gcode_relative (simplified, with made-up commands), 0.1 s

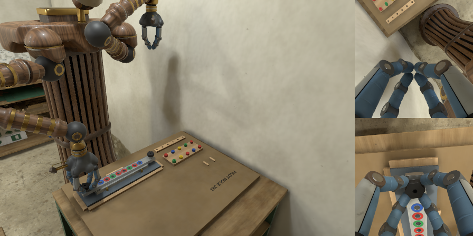R 423 -365 105, 0 0 -100, -49 87 0, 35, tips 0 -27 178, 31 -1 179, 0 27 178, -23 1 180. L 288 252 622, 0 0 -100, 0 -100 0, 10, tips 0 14 179, 14 0 178, 0 -15 179, -14 0 178. Base. Camera 1168 -783 867, -49 74 -46, 82 57 4

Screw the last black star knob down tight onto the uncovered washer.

T1 G91 G1 X-0.5 Y-0.1 Z0.6 A0.0 B0.1 C-10.8 S15.9
T1 M100 (thumb) 0.0 10.9 -9.4
T1 M100 (index) -14.8 0.6 -14.4
T1 M100 (middle) 0.0 -13.9 -14.8
T1 M100 (ring) 13.8 -0.1 -16.2
T2 G91 G1 X0.0 Y0.0 Z0.0 A0.0 B0.0 C0.0 S9.8
